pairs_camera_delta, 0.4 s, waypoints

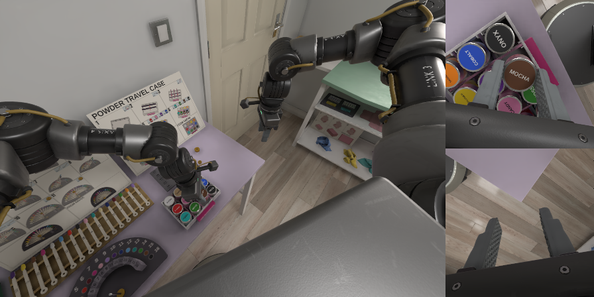R 156 -58 673, 0 62 78, -8 -78 62, 46. L -74 160 619, 24 58 78, 8 78 -61, 37. Base. Camera 673, 0 -62 -78

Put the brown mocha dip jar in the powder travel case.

R: position x=+0 y=+0 z=+0 rotation rx=-0.1 ry=+0.0 rz=+0.0 | L: position x=+0 y=+6 z=+7 rotation rx=-0.1 ry=+0.0 rz=+0.1 grip=-9 | base forward=+0 left=+0 turn_left=+0.0
